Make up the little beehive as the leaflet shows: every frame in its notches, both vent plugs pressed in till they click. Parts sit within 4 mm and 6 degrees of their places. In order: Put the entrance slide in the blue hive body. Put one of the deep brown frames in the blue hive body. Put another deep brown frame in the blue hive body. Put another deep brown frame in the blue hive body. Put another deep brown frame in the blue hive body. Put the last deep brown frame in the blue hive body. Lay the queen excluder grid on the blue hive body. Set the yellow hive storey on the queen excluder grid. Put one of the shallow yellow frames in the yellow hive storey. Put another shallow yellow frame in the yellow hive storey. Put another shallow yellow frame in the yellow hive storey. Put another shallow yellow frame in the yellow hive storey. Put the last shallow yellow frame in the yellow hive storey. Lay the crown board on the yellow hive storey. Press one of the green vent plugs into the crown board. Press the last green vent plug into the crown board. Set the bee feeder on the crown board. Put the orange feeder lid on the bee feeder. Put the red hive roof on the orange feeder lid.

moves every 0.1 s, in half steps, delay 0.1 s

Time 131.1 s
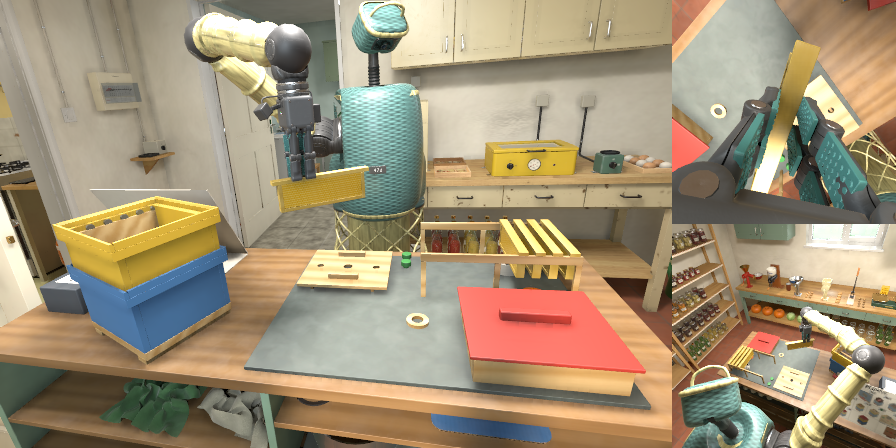C519 R475537443501600500469500595019e409460543

R393480491499526502500e462506533
R396480490499526502500e466508530
R395478488499528502500e469508527
R394478489501528503500e473508525
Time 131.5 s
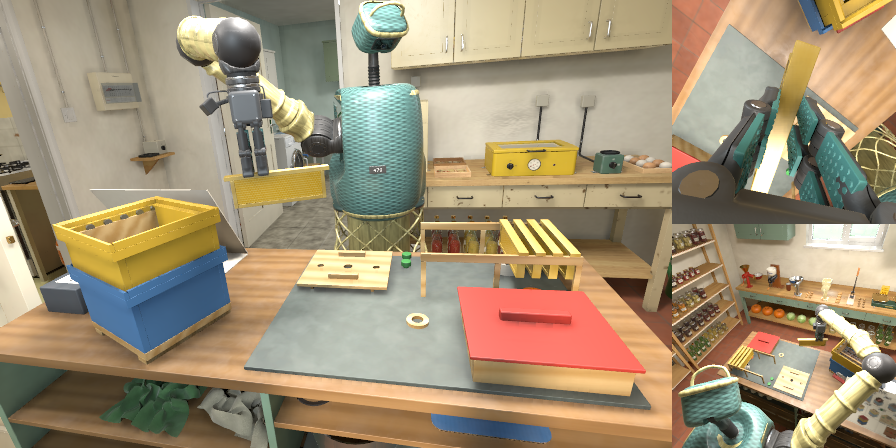C519 R452533441501600500489500599019e401462550

R393480491502526501500
R394480489500526500500
R395480488499528502500
R394478489499528502500e481510513
